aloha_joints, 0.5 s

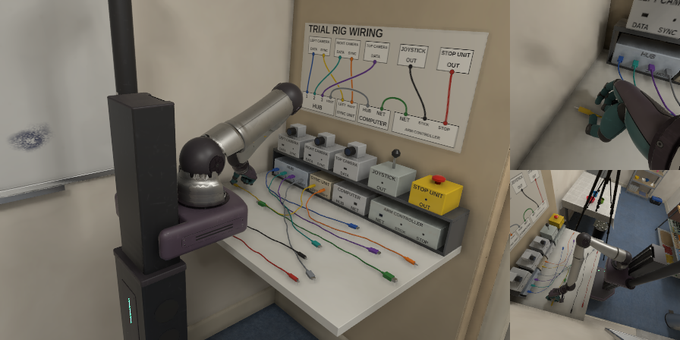R joints -8 71 43 98 33 -36 -21, 497 413 24, -3 51 -86, 100 6 0, 12, tips 17 27 107, 18 66 108, 6 44 74, -10 40 66, -21 39 60. Torso joints 723. Base. Camera -447 -806 683, 60 71 -36, 77 -64 4
[-0.142, 1.242, 0.751, 1.711, 0.573, -0.628, -0.365, 0.13, 0.017, 0.027, 0.107, 0.018, 0.066, 0.108, 0.006, 0.044, 0.074, -0.010, 0.040, 0.066, -0.021, 0.039, 0.060, 0.723, 0.000, 0.000, 0.000]

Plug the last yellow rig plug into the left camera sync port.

[-0.199, 1.321, 0.740, 1.641, 0.564, -0.676, -0.335, 0.13, 0.017, 0.027, 0.107, 0.018, 0.066, 0.108, 0.006, 0.044, 0.074, -0.010, 0.040, 0.066, -0.021, 0.039, 0.060, 0.723, 0.000, 0.000, 0.000]
